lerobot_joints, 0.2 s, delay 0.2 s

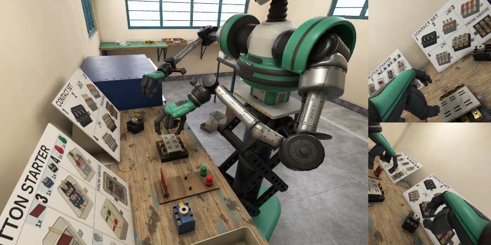R joints -20 87 0 122 163 -1 -89, 471 -238 150, 44 32 -84, 68 49 54, 15, tips 15 32 124, 24 62 126, 6 61 125, -10 40 66, -21 40 59. L joints 34 31 -53 127 1 -89 58, 452 54 125, 22 0 -98, -97 2 -22, 59, tips 15 -10 124, 24 -84 125, 6 -84 125, -10 -40 66, -22 -39 60. Torso joints 282. Base. Camera 607 627 504, -30 -81 -50, -94 33 2
{"right_j1.pos": -20.3, "right_j2.pos": 87.5, "right_j3.pos": -0.4, "right_j4.pos": 122.4, "right_j5.pos": 162.9, "right_j6.pos": -0.9, "right_j7.pos": -89.3, "right_grip.pos": 15, "right_thumb_x.pos": 14.8, "right_thumb_y.pos": 32.0, "right_thumb_z.pos": 124.4, "right_index_x.pos": 23.6, "right_index_y.pos": 61.9, "right_index_z.pos": 125.6, "right_middle_x.pos": 6.3, "right_middle_y.pos": 61.5, "right_middle_z.pos": 125.4, "right_ring_x.pos": -9.9, "right_ring_y.pos": 40.2, "right_ring_z.pos": 65.7, "right_little_x.pos": -21.1, "right_little_y.pos": 39.5, "right_little_z.pos": 59.3, "left_j1.pos": 33.7, "left_j2.pos": 31.5, "left_j3.pos": -53.0, "left_j4.pos": 127.3, "left_j5.pos": 0.7, "left_j6.pos": -89.5, "left_j7.pos": 58.5, "left_grip.pos": 62, "left_thumb_x.pos": 15.1, "left_thumb_y.pos": -10.0, "left_thumb_z.pos": 124.3, "left_index_x.pos": 23.9, "left_index_y.pos": -84.3, "left_index_z.pos": 125.5, "left_middle_x.pos": 5.9, "left_middle_y.pos": -84.3, "left_middle_z.pos": 125.4, "left_ring_x.pos": -9.8, "left_ring_y.pos": -40.2, "left_ring_z.pos": 65.8, "left_little_x.pos": -21.5, "left_little_y.pos": -39.0, "left_little_z.pos": 59.6, "t1.pos": 282.1, "forward.pos": 0.0, "left.pos": 0.0, "turn_left.pos": 0.0}

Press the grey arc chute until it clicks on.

{"right_j1.pos": -19.0, "right_j2.pos": 87.4, "right_j3.pos": -1.7, "right_j4.pos": 122.3, "right_j5.pos": 162.8, "right_j6.pos": -0.9, "right_j7.pos": -89.3, "right_grip.pos": 15, "right_thumb_x.pos": 14.7, "right_thumb_y.pos": 32.1, "right_thumb_z.pos": 124.4, "right_index_x.pos": 23.1, "right_index_y.pos": 61.6, "right_index_z.pos": 125.6, "right_middle_x.pos": 6.2, "right_middle_y.pos": 61.1, "right_middle_z.pos": 125.3, "right_ring_x.pos": -9.9, "right_ring_y.pos": 40.2, "right_ring_z.pos": 65.6, "right_little_x.pos": -21.6, "right_little_y.pos": 39.7, "right_little_z.pos": 59.3, "left_j1.pos": 30.0, "left_j2.pos": 43.6, "left_j3.pos": -51.4, "left_j4.pos": 135.3, "left_j5.pos": -11.3, "left_j6.pos": -78.4, "left_j7.pos": 64.2, "left_grip.pos": 63, "left_thumb_x.pos": 15.2, "left_thumb_y.pos": -8.7, "left_thumb_z.pos": 124.3, "left_index_x.pos": 23.9, "left_index_y.pos": -84.4, "left_index_z.pos": 125.4, "left_middle_x.pos": 6.0, "left_middle_y.pos": -85.1, "left_middle_z.pos": 125.4, "left_ring_x.pos": -9.8, "left_ring_y.pos": -40.1, "left_ring_z.pos": 66.2, "left_little_x.pos": -21.2, "left_little_y.pos": -39.0, "left_little_z.pos": 60.0, "t1.pos": 282.5, "forward.pos": 0.0, "left.pos": 0.0, "turn_left.pos": 0.0}
